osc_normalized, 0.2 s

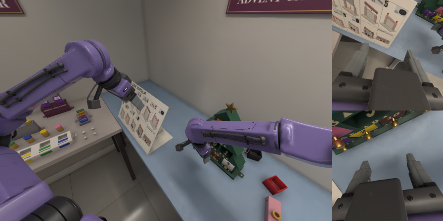R 497 1 940, 22 -19 -96, -68 -73 -1, 72. L 439 299 1199, 45 -12 -88, -25 -97 0, 72. Base. Camera 130 33 1468, 72 30 -62, 38 -93 0

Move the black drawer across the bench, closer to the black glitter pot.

[-0.137, -0.240, 0.087, 0.096, 0.082, -0.154, -0.54, 0.000, 0.000, 0.000, 0.000, 0.000, 0.000, -0.53, 0.000, 0.000, 0.000]
